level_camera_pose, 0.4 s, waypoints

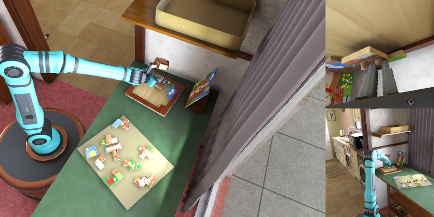R 67 1179 953, 61 65 46, -60 -1 80, 10. Camera 1239, 7 84 53, 100 -8 0
R517795488561565546440499580010

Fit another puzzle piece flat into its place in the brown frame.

R517797488561565546440499580000
